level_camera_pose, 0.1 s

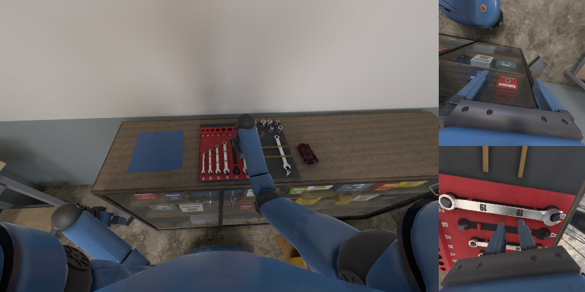R 107 690 473, 0 100 0, 37 0 -93, 28. L -460 740 152, -1 99 12, -100 0 -4, 94. Base. Camera 1743, 0 80 60, 100 0 0
R527672368500600500537500407028 L385685288499599512400500496094 B500500500

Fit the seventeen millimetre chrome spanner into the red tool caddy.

R539672370500600500497500400028
